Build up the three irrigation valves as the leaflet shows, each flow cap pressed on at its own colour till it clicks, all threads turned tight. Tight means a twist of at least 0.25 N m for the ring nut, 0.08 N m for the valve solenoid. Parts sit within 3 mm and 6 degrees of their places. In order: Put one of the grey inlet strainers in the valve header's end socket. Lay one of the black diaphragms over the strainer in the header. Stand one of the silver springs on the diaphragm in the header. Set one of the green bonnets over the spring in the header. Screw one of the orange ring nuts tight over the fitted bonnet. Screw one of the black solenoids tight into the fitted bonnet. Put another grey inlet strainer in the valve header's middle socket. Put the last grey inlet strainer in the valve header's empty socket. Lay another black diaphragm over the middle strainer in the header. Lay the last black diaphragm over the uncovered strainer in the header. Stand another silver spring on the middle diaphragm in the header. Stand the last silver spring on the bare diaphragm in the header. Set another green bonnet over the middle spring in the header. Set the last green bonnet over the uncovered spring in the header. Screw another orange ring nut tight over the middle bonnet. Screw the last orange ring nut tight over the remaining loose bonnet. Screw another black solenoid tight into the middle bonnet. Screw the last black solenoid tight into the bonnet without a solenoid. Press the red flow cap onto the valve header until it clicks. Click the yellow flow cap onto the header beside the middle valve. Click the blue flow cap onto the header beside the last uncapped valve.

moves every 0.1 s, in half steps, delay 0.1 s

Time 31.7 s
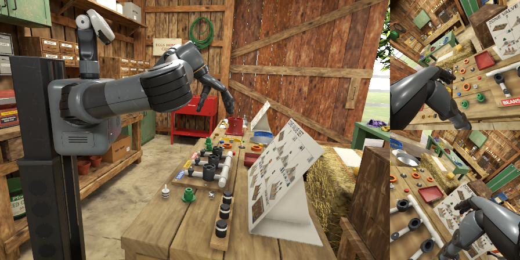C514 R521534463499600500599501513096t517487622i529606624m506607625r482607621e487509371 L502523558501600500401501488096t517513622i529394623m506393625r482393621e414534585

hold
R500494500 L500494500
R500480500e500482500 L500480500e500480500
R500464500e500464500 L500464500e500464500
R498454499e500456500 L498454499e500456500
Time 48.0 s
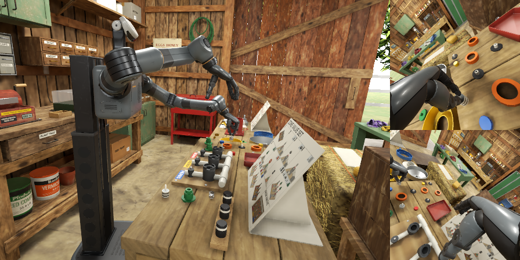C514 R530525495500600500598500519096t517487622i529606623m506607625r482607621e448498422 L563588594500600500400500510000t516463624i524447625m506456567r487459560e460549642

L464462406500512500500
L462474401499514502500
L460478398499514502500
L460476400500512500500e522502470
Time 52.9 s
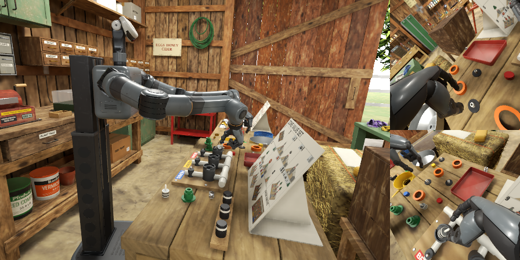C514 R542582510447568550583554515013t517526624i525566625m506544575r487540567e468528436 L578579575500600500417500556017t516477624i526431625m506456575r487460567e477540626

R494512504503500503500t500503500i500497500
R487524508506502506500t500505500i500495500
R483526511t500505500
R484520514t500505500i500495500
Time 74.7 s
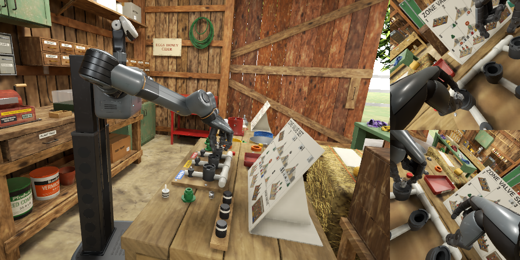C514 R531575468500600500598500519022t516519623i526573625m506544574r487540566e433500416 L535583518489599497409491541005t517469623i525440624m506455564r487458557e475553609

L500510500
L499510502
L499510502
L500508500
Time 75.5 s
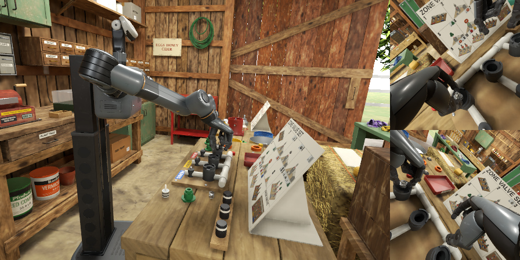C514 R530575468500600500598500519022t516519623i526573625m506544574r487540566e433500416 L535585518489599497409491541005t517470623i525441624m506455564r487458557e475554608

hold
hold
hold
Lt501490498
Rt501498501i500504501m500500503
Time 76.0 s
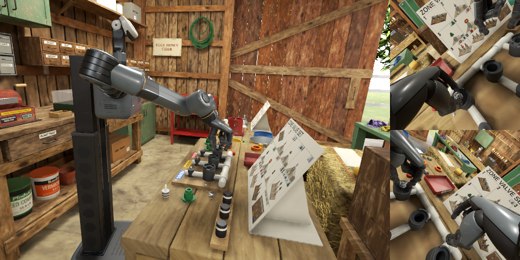C514 R530575468500600500598500519022t516519623i526573625m506544574r487540566e433500416 L535585518489599497409491541005t517470623i525441624m506455564r487458557e475554608

Rt500489502i501512502m500503518
Rt500478501i502525501m500523540
Rt500473498i503526498m500545544
Rt501478497m500554532
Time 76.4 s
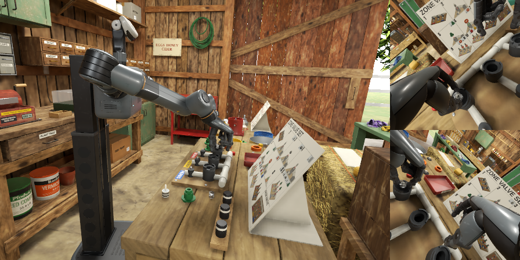C514 R530575468500600500598500519051t516504625i528591627m506553604r487540566e433500416 L534585518489599497409491541005t516470623i525441624m506455564r487458557e475554608

Ri501510497m500540513
Rm500525502
Rm500511499
Rt500501500i500496501m500501498 Lt502491498i499507498
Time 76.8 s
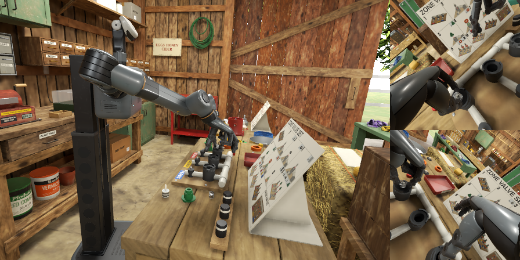C514 R530575468500600500598500519096t517488622i529605623m506604626r487540566e433500416 L534585518489599497409491541005t516470623i525441624m506455564r487458557e475554608

Rt500506502i499488502m500492499 Lt501496499i500503499
Rt500512501i498484501m500489499 L499504502502500501500t500501500i500499500
Rt500516501i499487500m500488500 Li500499500
Ri499490499m500488500 L502500501t500502500i500499500
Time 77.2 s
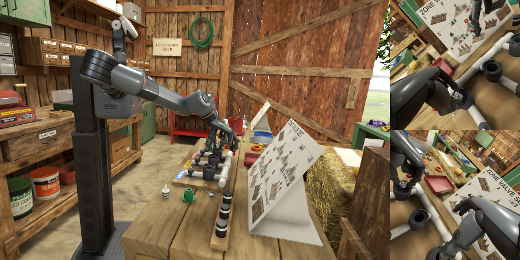C514 R530575468500600500598500519082t517496624i528592625m506597624r487540566e433500416 L534585518489599498409491540007t516471623i525439624m506455564r487458557e475554608

Rt499511500i499489500m500487501 Lt500503500i500498500
Rt499512500i499487500m500488500 L500496500t500505500i500496500m500500501
Rt500512500i499493500m500488500 L500478500i501494500m500501505r500501505
R499500502t500511500i500495500m500495500 L501456504t501503500m500502507r500502506
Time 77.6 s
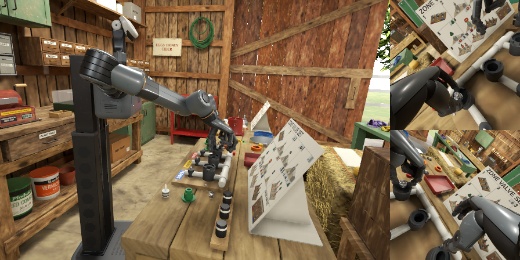C514 R531575468500600500598500519052t516511624i526578625m506581625r487540566e433500416 L535584518489599498409491540012t516474624i525436624m506455564r487458557e475553608

R498502516500498500500t500503500i500497500m500495500 L502456535501498498500i501496500m500501508r500502507
R498504540500496500500t500502500m500497500 L508468573501496498500m500500506r500501505
R499506568500492500500i500499500m500498500 L511484600501494498500r500500504
R499508591500490500500t500505499i500498500m500497499r500500498 L511492610501492498500m500500502
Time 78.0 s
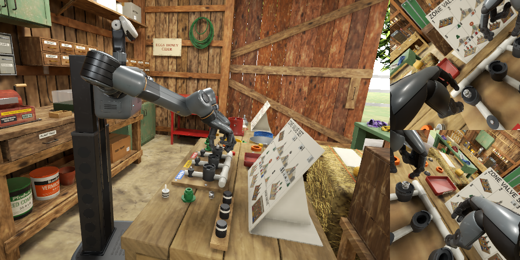C514 R530576473500600500598500521041t517517624i526574625m506575625r487540566e437503417 L536576529490600498408492539016t517476623i525431624m506456573r487460565e473552618

R497510601500490500500t500500499i500501500m500499500r500500501 L513498611501492498500
R497510601500490500500t500504500i500498500m500498500r500500499 L512498608503494499500m500500501
R498510599500490500500t500499500i500501500m500500501r500500501 L510498606503494499500e462488569
R497510601501488498500r500500501 L512498608501492498500e458486568
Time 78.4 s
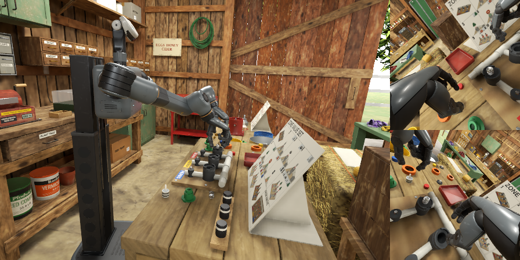C514 R530578495499600500596500529037t517520623i526574625m506573624r487540566e450513421 L538575553493600498406494533016t517476623i526431624m506456574r487460566e465552634

R497510603501488498500t500499500i500501500m500501500e565536538 L512500608501492498500e456486563
R497510603500488500500e566534545 L512498608503494497500
R497512603500488500500e564536551 L512498608503494497500
R497512601500490500500e559536553 L512498608501492498500
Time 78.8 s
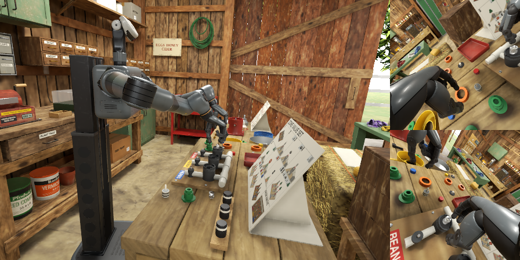C514 R529580518500600500593500537038t517519623i526574625m506574625r487540567e464521431 L541575578495600499404496528016t517476623i526431624m506456575r487460566e454548647

R497510601500490500500e558532562 L512498608501492498500
R497510603500488500500e555528567 L511498610501494498500
R497510603501488498500e549524569 L511500610503494497500
R497510603503490499500 L511498610503492497500
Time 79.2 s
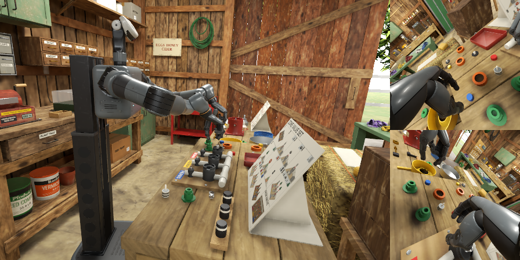C514 R528583541499600499589501545038t517520623i526574625m506574625r487540567e477527446 L543575602497600499403497523016t517476623i526431624m506456575r487460566e444543656

R497512601502490501500 L510498606501492498500
R497510601500488500500 L511498604501494498500
R497510601501488498500e531512584 L510498589501494496500
R497510601501490498500e525508584 L507498564
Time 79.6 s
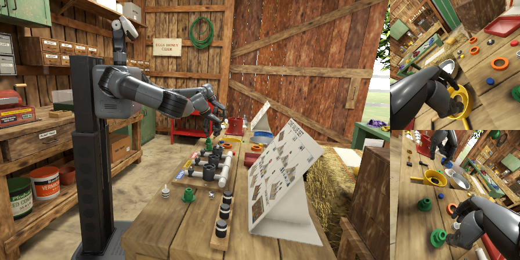C514 R527586564499600499585501552038t517520623i526574625m506574625r487540567e485531465 L546574625499600500402499518016t517476623i526431624m506456575r487460566e437539661

R497518597503490499500e518512585 L502500535503498499500
R497526590503490499500 L500500511502498501500
R498534563500492500500 L500500500
R498538533
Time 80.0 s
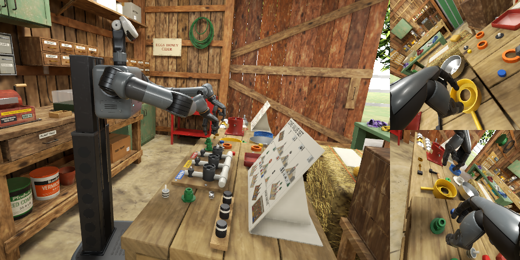C514 R526590585500600499581501559038t517520623i526574625m506574625r487540567e487534482 L546574632500600501401500516016t517476623i526431624m506456575r487460566e436538662

R500528513
R499512502503500499500
hold
hold
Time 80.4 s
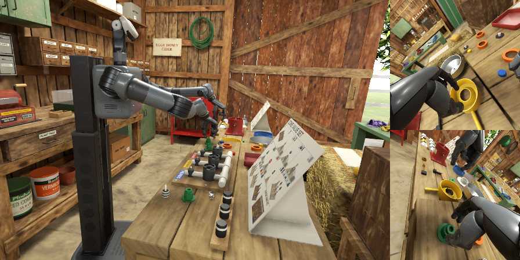C514 R526595588500600500580500560038t517520623i526574625m506574625r487540567e486536484 L546574632499600501401499516016t517476623i526431624m506456575r487460566e437538662

R501508498t500501500i500499500m500498500
R501516498t500504500i500496500m500495500
R501518498m500495500
R501514498t500504500i500495500m500495500
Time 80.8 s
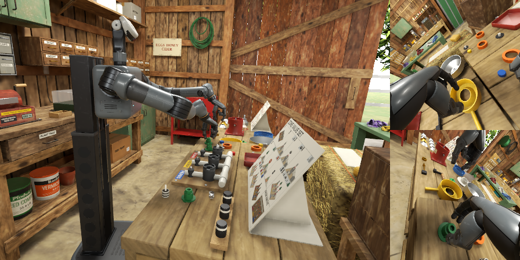C514 R526597587500600500580500560034t517522623i526572625m506571625r487540567e486538484 L546574632499600501401499516016t517476623i526431624m506456575r487460566e437538662

Rt500503500i500496500m500495500
Rt500503500i500496500m500495500
Rt500498500i500495500m500495500
R500500500i500496500m500495500
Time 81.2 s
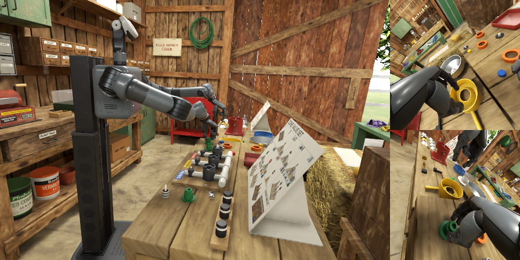C514 R526599587500600500580500560025t517525623i525567625m506565625r487540567e486538484 L546574632500600501401499516016t517476623i526431624m506456575r487460566e437538662

Ri500495500m500495500
Ri500495500m500495500
Ri500495500m500499500
Rt500503500i500499500m500499499
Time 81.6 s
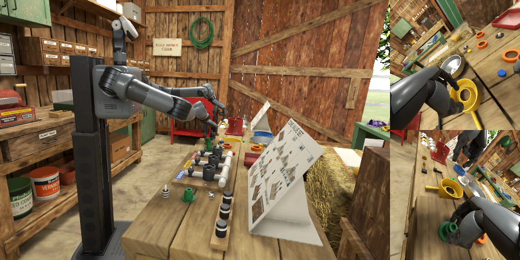C514 R527599587500600500580500560023t517521623i525562625m506560625r487540567e486538484 L546574632500600501401499516016t517476623i526431624m506456575r487460566e437538662

R498498499t501509499i500499499m500498498r500500498
R499480496m500497499r500500497
R501458485t501508499i500497499m500496499
R504446459500490500500t500506499i500496499m500495499r500500497e507462451
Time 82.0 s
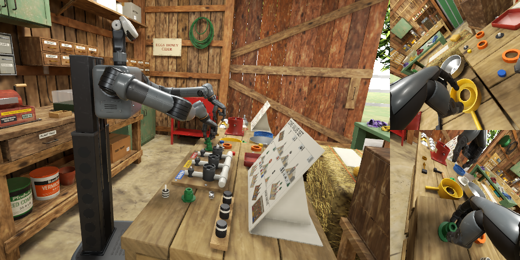C514 R526596587500600500580500560019t517526623i525562624m506560624r487540565e486536482 L546574632499600501401499516016t517476623i526431624m506456575r487460566e437538662

R506446430500478500500t500507499i500495499m500494498r500500497
R508452407500474500500t500509499i500495499m500494498
R509462399500472500500t501511498i500494499m500493497r500500497
R509466399500472500500t501512497m500492497
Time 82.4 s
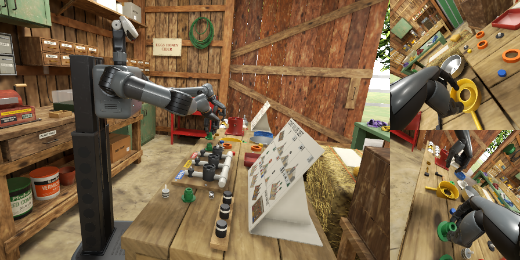C514 R528585570500600500570499571018t517526624i525560624m506559625r487540562e485528463 L546574632500600501401499516016t517476623i526431624m506456575r487460566e437538662

R509468399497472501500t501513497i499492498m500491497r500500497e471446415
R509468399497472501500t501514497i499491497m500494498r500501498
R509466399499472502500
R508468396499472502500 L500498500
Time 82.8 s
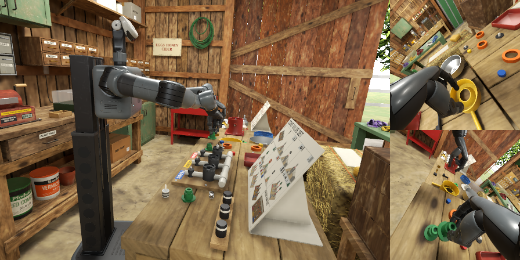C514 R530578548501600500553500585015t517527624i525560625m506555624r487541558e477517445 L546574632499600501401499516016t517476623i526431624m506456575r487460566e437538662

R508470396499472502500r500501498
R509474399499472502500
R510484403499474502500
R508508431499482502500
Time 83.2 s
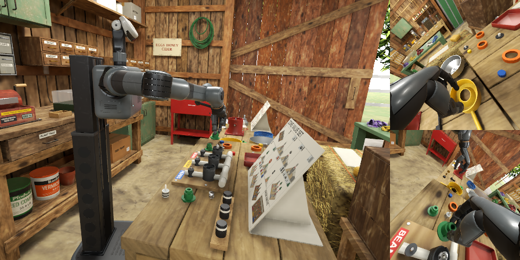C514 R532572526501600500535500594015t516527624i525560625m506555624r487542557e468511434 L546574632500600501401499516016t517476623i526431624m506456575r487460566e437538662

R505526462
R502522484
R502508494498500499500
hold
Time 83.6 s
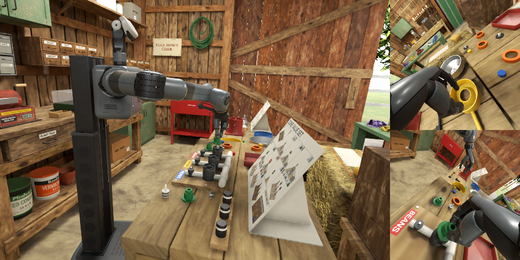C514 R533575518500600500530500596015t516527624i525560625m506555624r487542556e466513432 L546574632499600501401499516016t517476623i526431624m506456575r487460566e437538662

hold
R500500500500498500500
R501500498503492492500
R501502496507488488500e490498492
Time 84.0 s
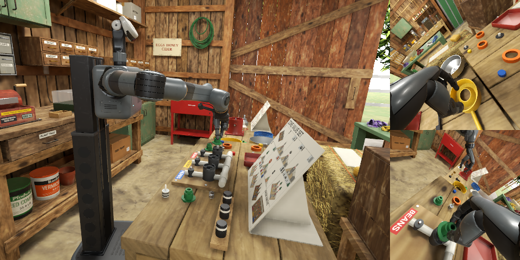C514 R533575518501600500528500596015t516527624i525560625m506555624r487542556e466513432 L546574632500600501401499516016t517476623i526431624m506456575r487460566e437538662

R501506496505490491500
R500508500501496496500
R499510502
R499510502
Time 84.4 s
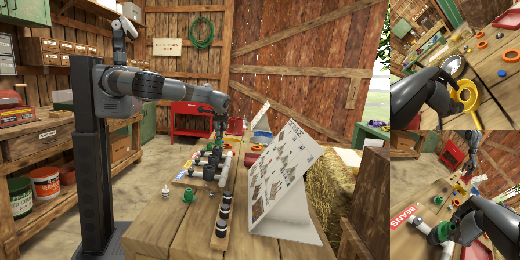C514 R534577518507600503522496597015t516527624i525560625m506555624r487542556e465513431 L546574632500600501401499516016t517476623i526431624m506456575r487460566e437538662

R500510500
R501510498
R498510499
R498512499
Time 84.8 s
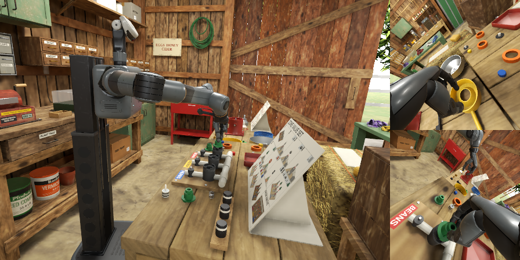C514 R534579518507600503523496597015t516527624i525560625m506555624r487542556e465514431 L546574632500600501401499516016t517476623i526431624m506456575r487460566e437538662

R500512500
R500510500
R500504500
hold
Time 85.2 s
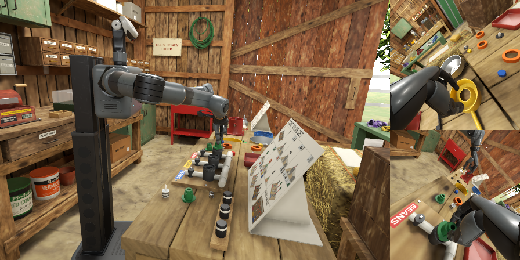C514 R534581518507600503523496597015t516527624i525560625m506555624r487542556e465515431 L546574632500600501401499516016t517476623i526431624m506456575r487460566e437538662

hold
R500504500t501507498i500496499m500498499
R500506500t500501500i500500501m500500501
Rt500499500i500501500m500501500
R498504499t500499500i500502500m500502500
Rt500498500i500503499m500503500
R500498500t500498500i500503500m500504500
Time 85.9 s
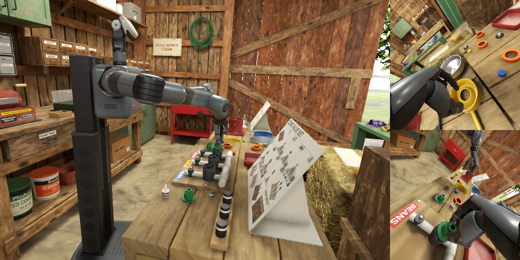C514 R534581518507600503523496597019t516524624i525562625m506556623r487542556e465515431 L546574632500600501401499516016t517476623i526431624m506456575r487460566e437538662

R500478500t500492500i501511500m500516501r500499504
R503460510500502500500t501487499i501514500m500521500r500498506
R512464536502516501500t501485500i502517500m500522501r500499508
R525482566501528503500t500484500i502517500m500519500
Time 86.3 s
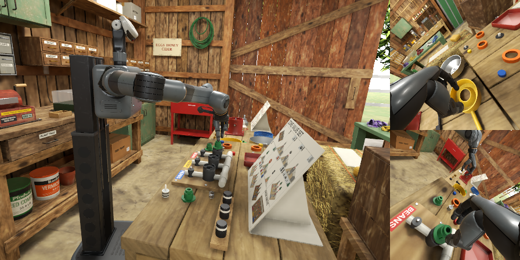C514 R535575521507600503528495596047t517513623i526576625m506577624r487540562e467513433 L546574632500600501401499516016t517476623i526431624m506456575r487460566e437538662

R531504584501534504500t500487500i501515500m500514500r500500504
R533520586499536504500t500493500m500509500e550512556
R531526586499536502500t500499500r500500502
R531526586502536501500t500501500r500500501
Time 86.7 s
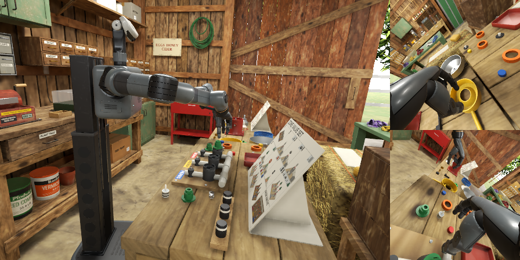C514 R542578540503600501552498585073t517501624i528590625m506591625r487540566e478516445 L546575632499600501401499516016t517476623i526431624m506456575r487460566e437538662

R531528584502536501500
R531530584501536503500
R531536584501536503500
R530542581499536502500
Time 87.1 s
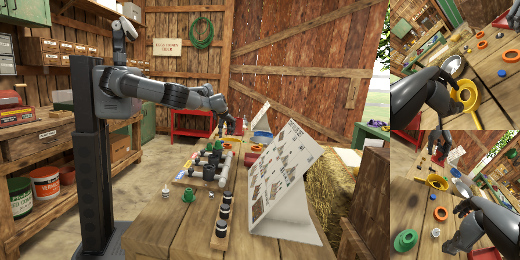C514 R549585559501600501573499568072t517502624i528591625m506591625r487540567e486525463 L546574632500600501401499516016t517476623i526431624m506456575r487460566e437538662

R527550573499532502500
R522558563500528500500
R514558539501518498500e498532557
R505550517e496520528
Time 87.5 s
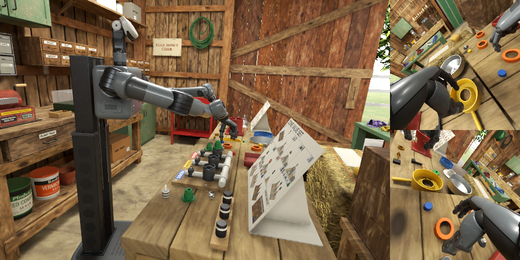C514 R553596572499600500585501552072t517502624i528591625m506591625r487540567e487533481 L546574632500600501401499516016t517476623i526431624m506456575r487460566e437538662

R501530503e498512512
R500512500e497508503
R500502500
hold
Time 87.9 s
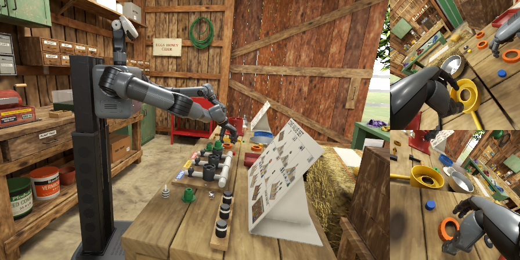C514 R553600572500600500585500552072t517502624i528591625m506591625r487540567e487534482 L546574632500600501401499516016t517476623i526431624m506456575r487460566e437538662

Rt500502500i500498500m500497500
R499508497t500505500i500495500m500495500
R499516497
R498520499t500505500i500495500m500495500
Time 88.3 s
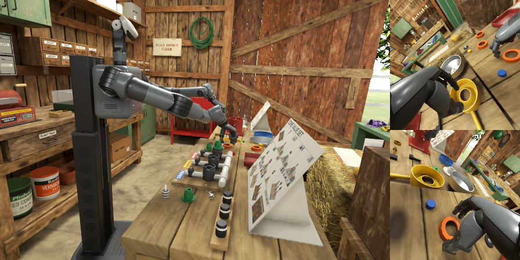C514 R553602572500600500585500552065t517506624i527587625m506587625r487540567e487535482 L546574632499600501401499516016t517476623i526431624m506456575r487460566e437538662

R500518500t500504500i500495500m500495500
Rt500504500i500495500m500495500
R500502500t500504500i500495500m500495500
Rt500504500i500495500m500495500
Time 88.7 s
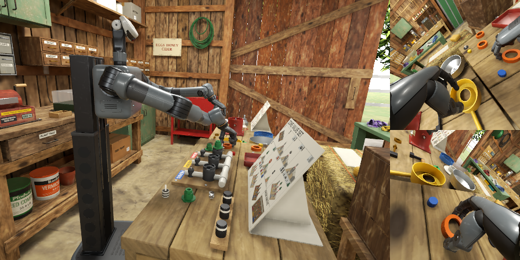C514 R553604572500600500585500552055t517510624i527581625m506581625r487540567e486537483 L546574632499600501401499516016t517476623i526431624m506456575r487460566e437538662

Rt500499500i500499500m500498500
Rt500506500i500498500m500498500r500500499
Rt501512499i500496500m500496499r500500497
Rt501518498i500493499m500493498
Rt501516498r500500497
R500496500t501517498i499490499m500491498r500500497
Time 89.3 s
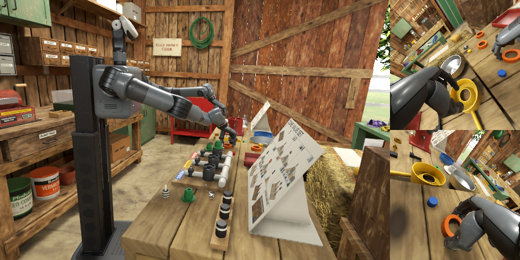C514 R553604572500600500585500552052t517512623i527580625m506580625r487540564e486537483 L546574632499600501401499516016t517476623i526431624m506456575r487460566e437538662

R499476497r500500497
R498454495r500500497
R493436485499494502500m500491498r500500497
R489428471499484502500
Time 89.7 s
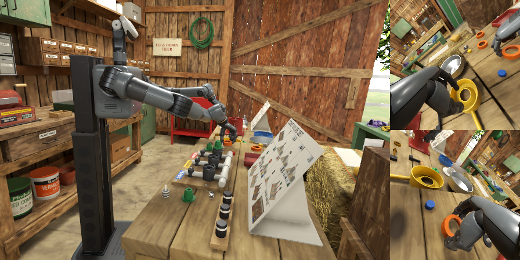C514 R553596571500600500584500554052t517512624i527580625m506580625r487540560e487533479 L546574632499600501401499516016t517476623i526431624m506456575r487460566e437538662

R484432456500474500500r500501497e500452434
R478444443500468500500
R475454434499464502500
R472464430499464502500r500501499
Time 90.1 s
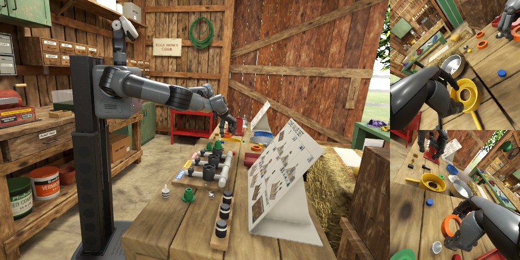C514 R548583559500600500570500571051t517512624i527580625m506580624r487541557e486523463 L546574632499600501401499516016t517476623i526431624m506456575r487460566e437538662

R471470428499464502500
R472474426499464502500
R472476424499464502500
R472476424499464502500
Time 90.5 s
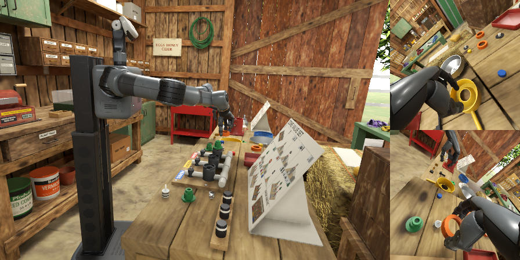C514 R542577543500600500549500587051t517512624i527580625m506580624r486542557e479517448 L546574632499600501401499516016t517476623i526431624m506456575r487460566e437538662

R472478424499464502500
R470478423499464502500e467480456
R470482425499464502500e468482461
R471492428499466502500
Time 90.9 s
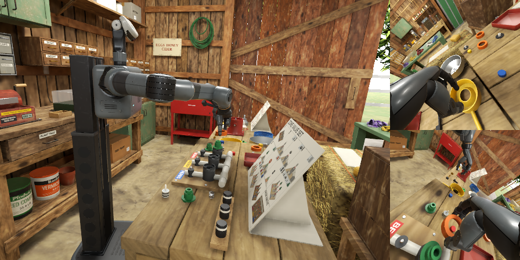C514 R536572526501600500523500597051t517512624i527580625m506580624r486542557e472513438 L546574632500600501401499516016t517476623i526431624m506456575r487460566e437538662

R479512446499476502500
R489528466499488502500
R495524483
hold
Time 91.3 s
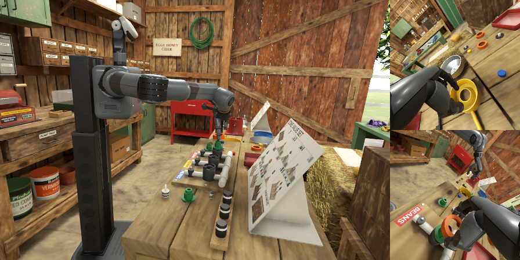C514 R533576517500600500512500599051t517512624i527580625m506580624r486542557e468515434 L546574632499600501401499516016t517476623i526431624m506456575r487460566e437538662

R500500500499500502500
hold
hold
hold
R499504502
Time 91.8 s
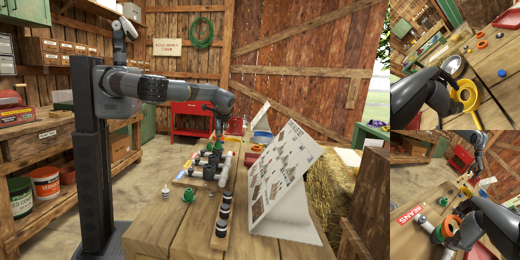C514 R533576517499600500512500599051t517512624i527580625m506580624r486542557e468515434 L546574632500600501401499516016t517476623i526431624m506456575r487460566e437538662

R499508504502500501500
R499510502
R500510500
R498510499
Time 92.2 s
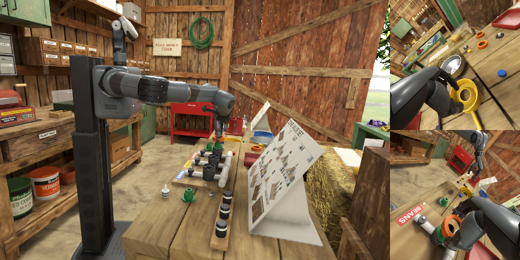C514 R533578518499600501512500599051t517512624i527580625m506580624r486542557e468516434 L546574632499600501401499516016t517476623i526431624m506456575r487460566e437538662

R498510499
R500510500
R500510500
R500510500
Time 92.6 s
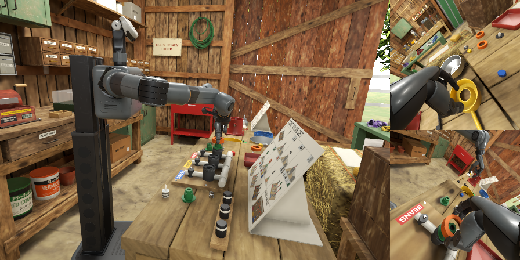C514 R533580518499600501512500599051t517512624i527580625m506580624r486542557e468517434 L546574632499600501401499516016t517476623i526431624m506456575r487460566e437538662

R500510500
R500510500
R500510500
R500508500
